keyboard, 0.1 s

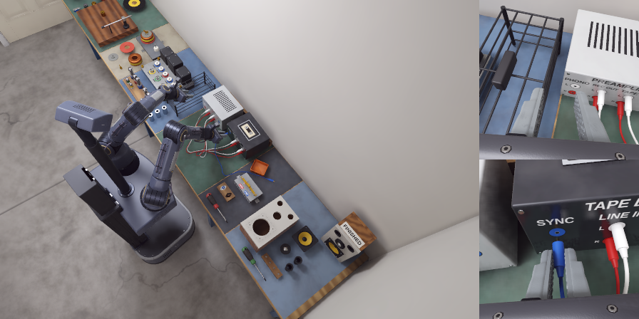R -23 1698 1018, 63 67 39, 53 0 -85, 12. L -238 1572 1219, 54 67 51, 69 0 -72, 33. Base. Camera 1779, 4 89 45, 100 -4 0

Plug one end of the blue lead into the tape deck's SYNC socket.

R> d2 w1 x12
